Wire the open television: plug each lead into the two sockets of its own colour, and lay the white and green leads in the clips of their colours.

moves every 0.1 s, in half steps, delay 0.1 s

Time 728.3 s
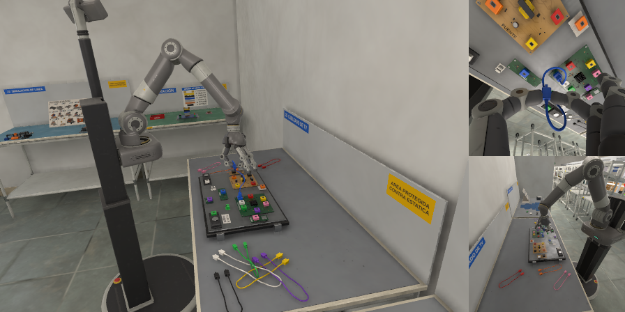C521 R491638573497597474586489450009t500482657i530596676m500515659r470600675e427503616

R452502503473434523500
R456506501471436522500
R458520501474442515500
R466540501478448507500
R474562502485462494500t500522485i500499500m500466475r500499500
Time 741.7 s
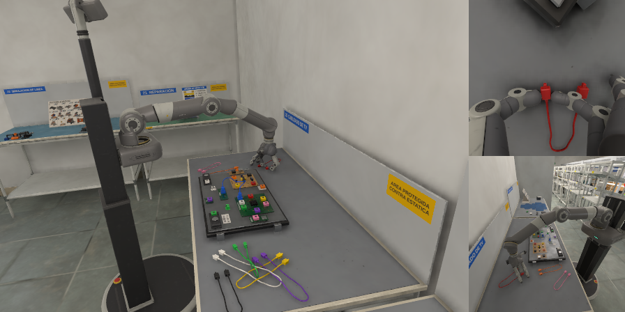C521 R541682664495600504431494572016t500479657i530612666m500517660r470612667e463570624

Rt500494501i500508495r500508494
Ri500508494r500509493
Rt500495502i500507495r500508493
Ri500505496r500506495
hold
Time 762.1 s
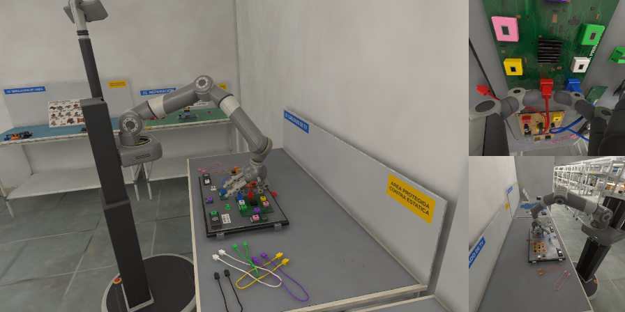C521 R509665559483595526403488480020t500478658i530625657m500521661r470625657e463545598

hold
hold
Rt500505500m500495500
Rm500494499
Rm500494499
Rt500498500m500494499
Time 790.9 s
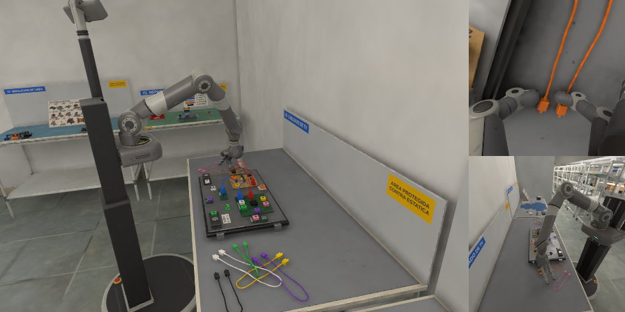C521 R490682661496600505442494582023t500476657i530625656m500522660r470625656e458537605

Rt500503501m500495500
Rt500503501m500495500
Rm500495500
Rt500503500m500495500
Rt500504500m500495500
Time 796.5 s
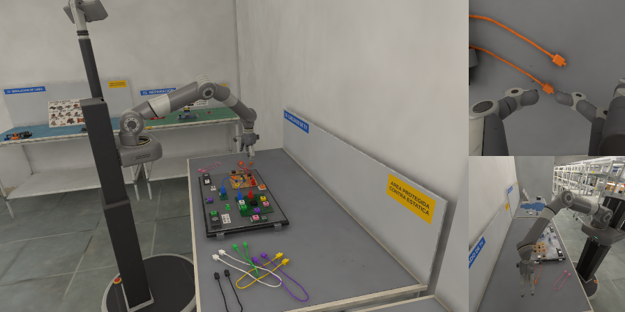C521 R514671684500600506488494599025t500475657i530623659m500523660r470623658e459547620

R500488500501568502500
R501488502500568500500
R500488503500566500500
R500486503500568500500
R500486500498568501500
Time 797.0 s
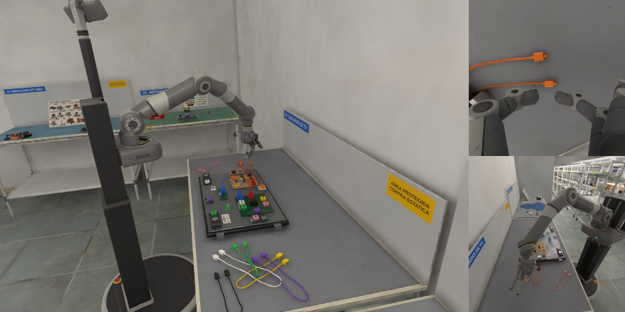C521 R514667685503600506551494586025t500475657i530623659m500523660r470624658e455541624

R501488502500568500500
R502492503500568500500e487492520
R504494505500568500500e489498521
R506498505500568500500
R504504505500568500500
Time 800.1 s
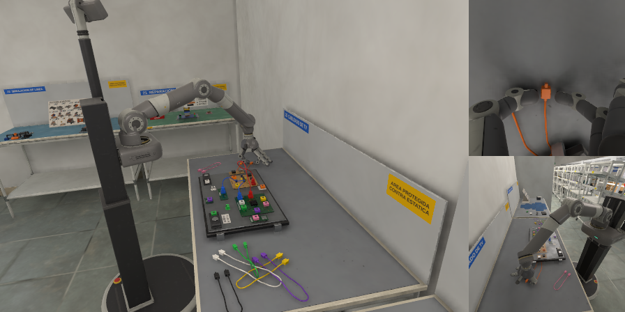C521 R517682685505600497590494457025t500475657i530623659m500523660r470624658e450551642

hold
Rt500504501i500502498m500495500r500501499
hold
hold
Rt500503501m500495500
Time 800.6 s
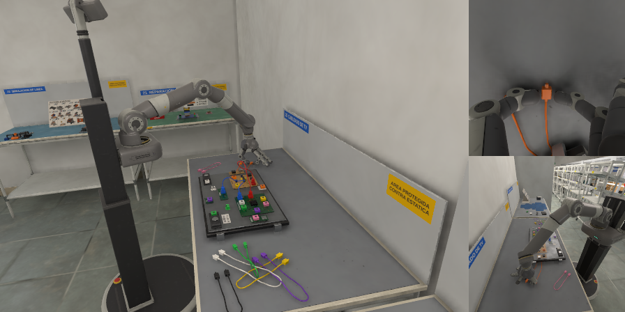C521 R516682685505600497590494457019t500478657i530622659m500520660r470623659e450551642

Rm500495500
Rt500503500m500495500
Rt500499500m500499499
Rt500501498i500501499m500496497r500499500
Rt500503498i500496503m500493496r500495504
Rt500504498i500493506m500492496r500492506
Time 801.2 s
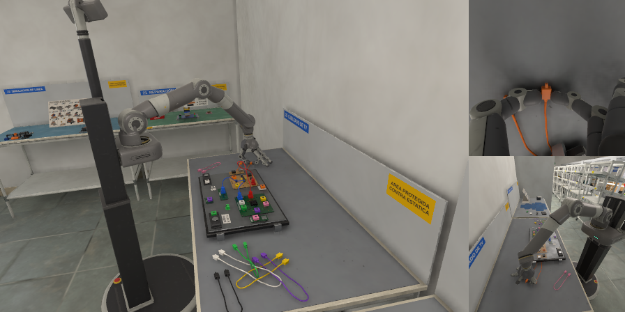C521 R516682685505600497590494457013t500480657i530621660m500516659r470621661e450551642

Rt500505498i500492506m500491496r500493505
Ri500494504r500495503
Ri500495503r500498501
Ri500494504r500499501
Rt500506498i500492505
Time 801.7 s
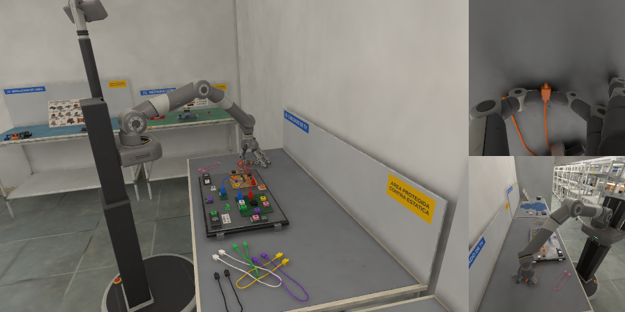C521 R517682685506600497590493457011t500480657i530610669m500514659r470609670e450551642

R498496501
R498484501
R501474492
R506464475500502500500t500505498i500497502r500499501
R511462452499508498500
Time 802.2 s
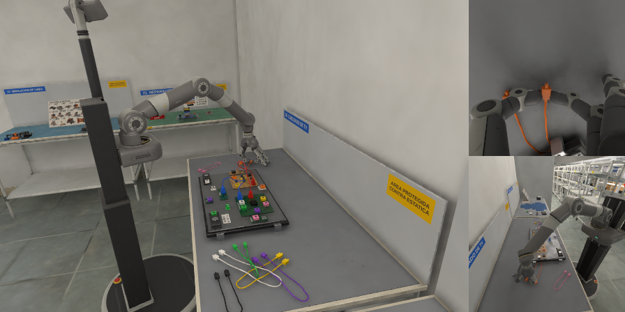C521 R517678683506600497590493457011t500481657i530603673m500515659r470609670e450548641

R516468425498512497500
R520476404498512497500i500500499
R522482393496514495500
R521490399496514495500
R516498422498510497500i500496502
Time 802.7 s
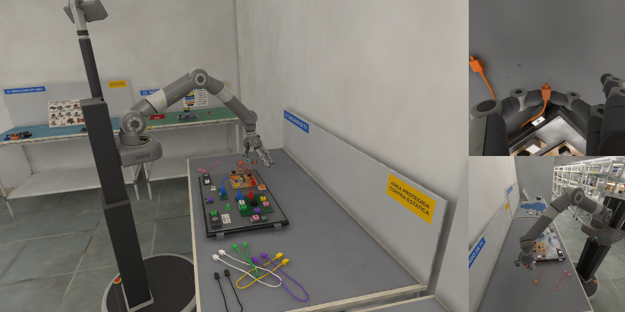C521 R522671660510599494584489447011t500481657i530601673m500515659r470608670e449537632

R511506449498506497500i500494503
R505510474
R501510492
hold
hold
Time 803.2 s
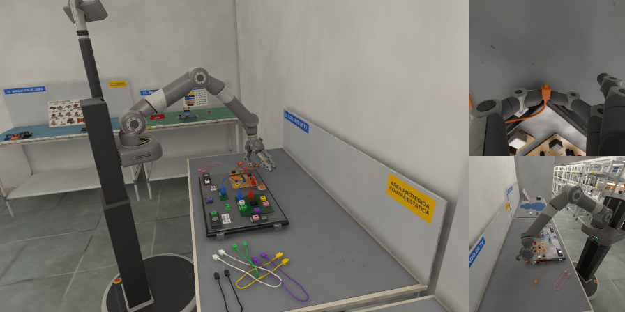C521 R524673650511599492582487444011t500481657i530596676m500515659r470608670e451535628

hold
R500510500489502506500
R500520500483504510500
R498528501491502502500
R499526498506498488500
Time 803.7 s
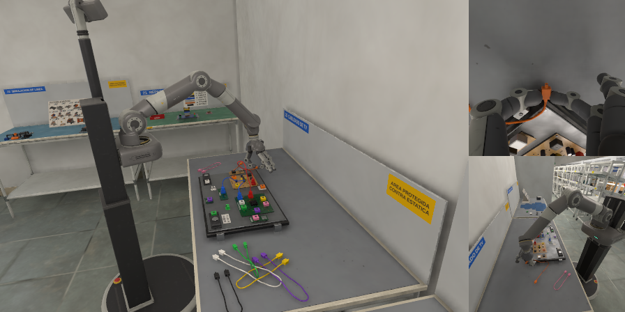C521 R524676650507599485581486443011t500481657i530596676m500515659r470608670e451540632

R496516495520494477500
R498512497529492473500
R498508497535492473500
R499506496535494476500
R500502497528494481500
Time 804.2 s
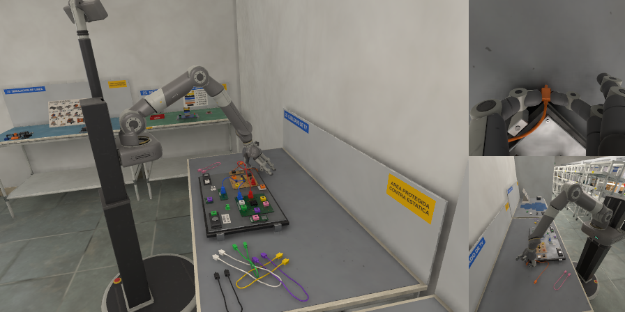C521 R524679650528596508581481444011t500481657i530596676m500515659r470608670e451533624

R500500497521496484500
R499500498511498492500
hold
R502502499503500500500
hold
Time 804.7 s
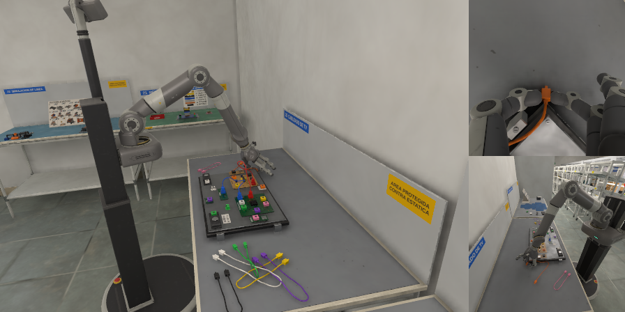C521 R524679650536591520580480444011t500480657i530596676m500515659r470608670e454531614

hold
R500486500t500507497i500501499m500489495r500501499
R501468502t500514492i500504498m500478487r500503498
R499444498500504500500t500521486m500468477r500502499
R495426496498508504500t500522486i500501500r500498501
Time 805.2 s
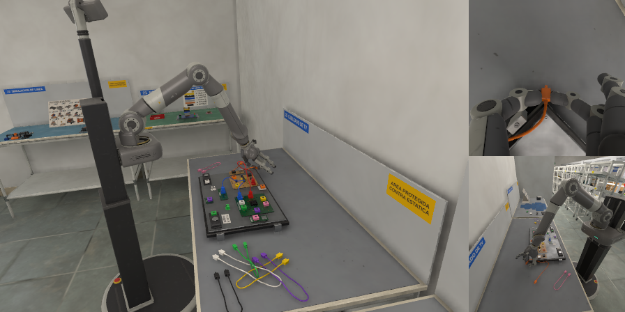C521 R524675650536591520580481443010t500481657i530598675m500514659r470610669e453529613

R492420493492510516500i500498501m500467476r500498501e466452495
R494422492486512528500i500496502e474466495
R493422490484516532500t500522486
R486412488488520524500
R478408484490526510500
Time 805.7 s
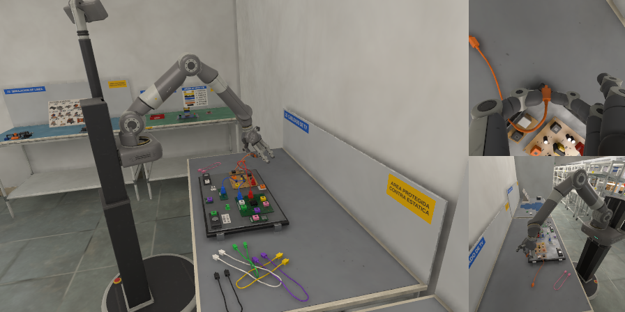C521 R522653647520598508575490435009t500482657i530596676m500514659r470603673e444517612

R474424479490534500500
R473448478492544496500
R472474476494554499500
R472492473495560506500
R474500472496564515500
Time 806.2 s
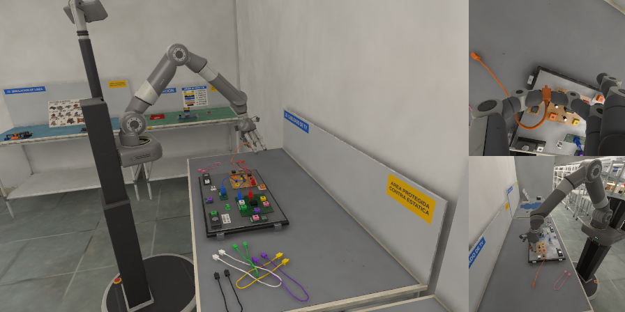C521 R514638641519598494543486411009t500482657i530596676m500514659r470603673e431506619

R474500472500566520500
R474500469501566522500
R474500469504564525500e524514489
R474502469508564524500
R475502467511564524500
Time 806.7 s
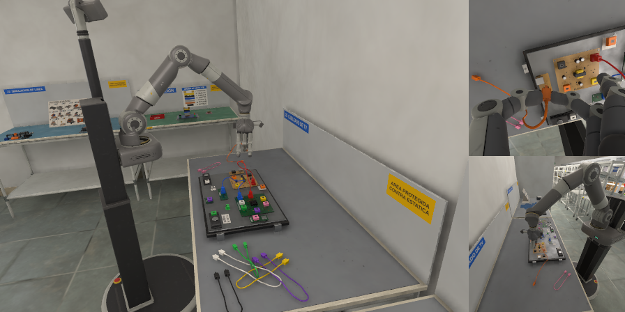C521 R506638632492599493478491403009t500482657i530596676m500514659r470603673e434510620

R473500468514564522500
R473500468517564520500
R471500465519564518500
R471500465521564514500
R471504465521562511500
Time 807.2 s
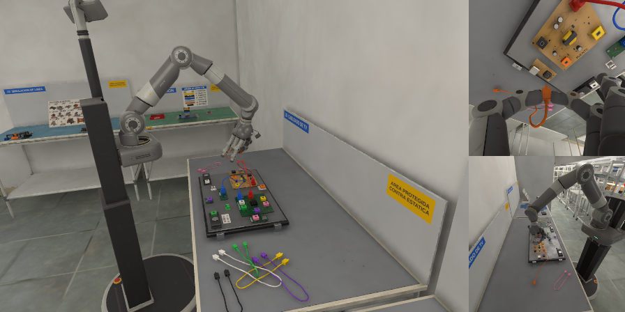C521 R498638624478596517430496429009t500482657i530596676m500514659r470603673e437510612

R469510466522558509500
R471528469522550506500
R473550471518542504500
R476572475512532503500e527522459
R483582480508520501500
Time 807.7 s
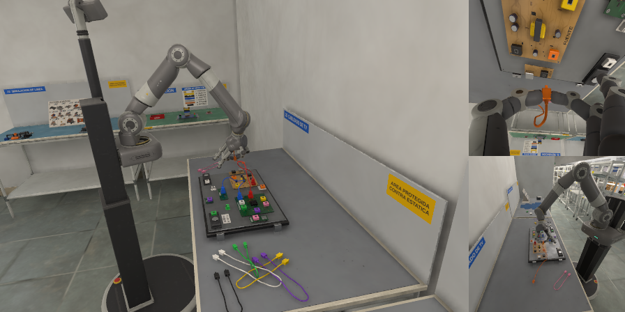C521 R491646616487589543405500470009t500482657i530595676m500514659r470603673e438508600

R488574487504512499500
R492560493502506499500
R496538498
R499520498
R499508498
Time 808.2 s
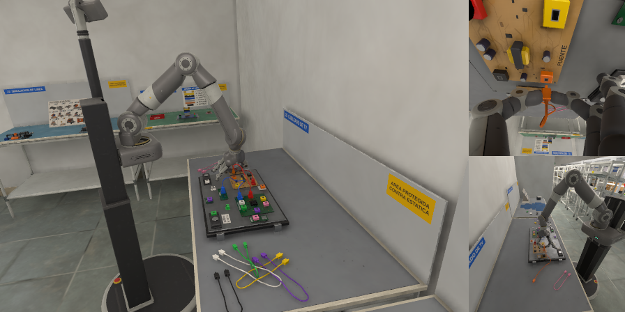C521 R488662614490587547402501478009t500482657i530595676m500514659r470603673e446516594

R500502500
hold
hold
hold
Ri500515491r500509494
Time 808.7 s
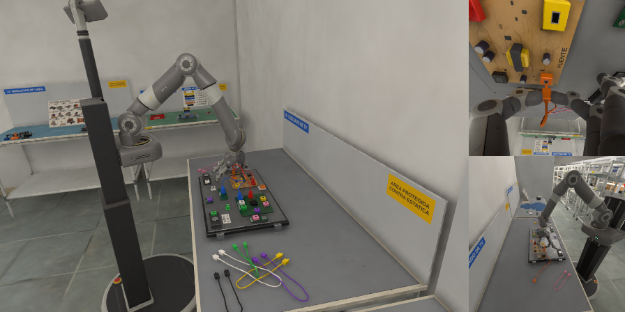C521 R488663614490588547402501478009t500482657i530595676m500514659r470603673e447517594

Ri500521487
Ri500521487
Ri500517487r500508494
Ri500513490r500508494
Rr500508494
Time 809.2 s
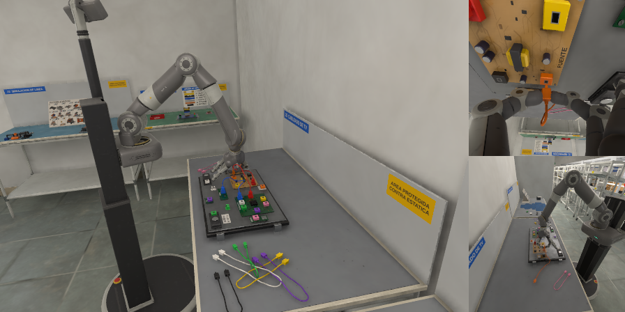C521 R488663614490588547402501478009t500482657i530619661m500514659r470610669e447517594

Rr500508494
Rr500508494
hold
hold
hold
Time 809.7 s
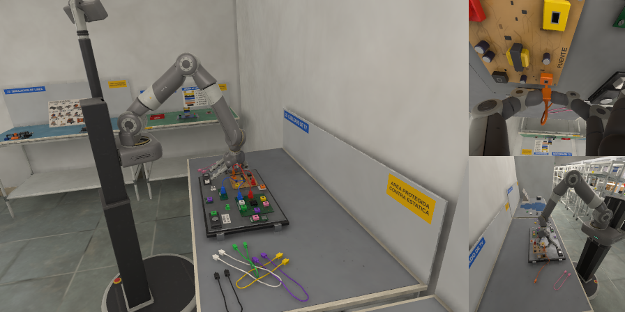C521 R488663614490588547402501478009t500482657i530626655m500514659r470619662e447517594

R502504499502500503500
R502508496504500505500
R503510498
R500508500
R498506504
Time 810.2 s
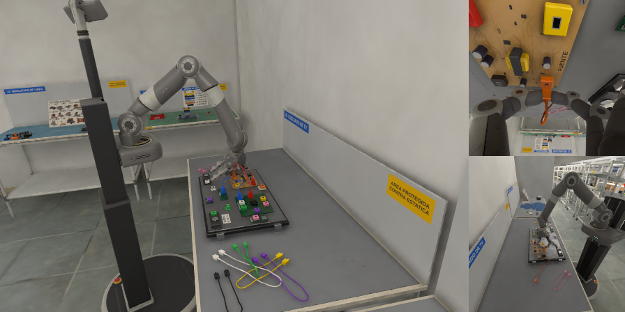C521 R489665614488587549402499478009t500482657i530626655m500514659r470620661e449519593

R498506504
hold
R498506501
R500510503
R500510503
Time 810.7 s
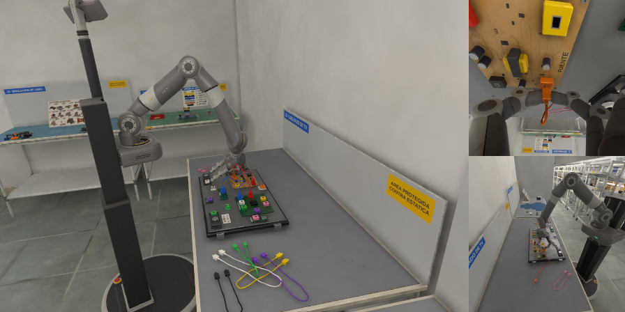C521 R488666614488587549402499478009t500482657i530626655m500515659r470620661e449520593

R498510501
hold
hold
R498518504
R499526506
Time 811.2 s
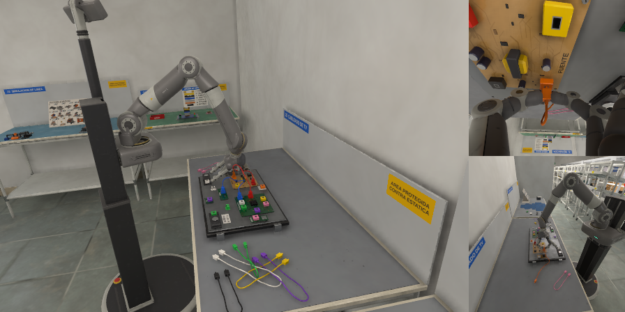C521 R488666614489587549402500478009t500482657i530626655m500515659r470620661e450520593

hold
hold
R498512504
R498506501
R498502501
R500498500
